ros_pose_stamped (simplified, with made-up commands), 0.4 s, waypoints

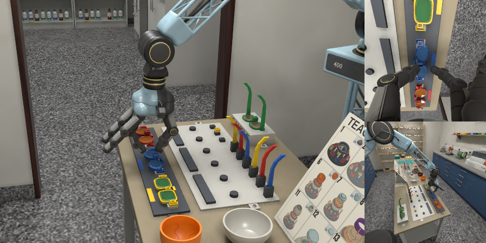R 859 -82 60, 5 -2 -100, 96 -28 5, 24, tips 0 -25 176, 30 123 158, 0 22 178, -30 123 159. Base. Camera 1350 908 630, -47 -78 -41, -86 50 3
pose: {position: {x: 0.8586, y: -0.0822, z: 0.0596}, orientation: {x: 0.800, y: 0.600, z: 0.014, w: 0.020}}
gripper: {position: 0.0239}
thumb: {thumb_x: 0.0000, thumb_y: -0.0249, thumb_z: 0.1755}
index: {index_x: 0.0303, index_y: 0.1234, index_z: 0.1581}
middle: {middle_x: 0.0000, middle_y: 0.0223, middle_z: 0.1778}
ring: {ring_x: -0.0303, ring_y: 0.1230, ring_z: 0.1585}
base: {forward: 0.0000, left: 0.0000, turn_left: 0.000}

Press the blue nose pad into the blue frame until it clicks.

pose: {position: {x: 0.8715, y: -0.0857, z: 0.0456}, orientation: {x: 0.800, y: 0.600, z: 0.001, w: 0.002}}
gripper: {position: 0.0242}
thumb: {thumb_x: 0.0000, thumb_y: -0.0252, thumb_z: 0.1752}
index: {index_x: 0.0303, index_y: 0.1244, index_z: 0.1571}
middle: {middle_x: 0.0000, middle_y: 0.0220, middle_z: 0.1775}
ring: {ring_x: -0.0303, ring_y: 0.1255, ring_z: 0.1561}
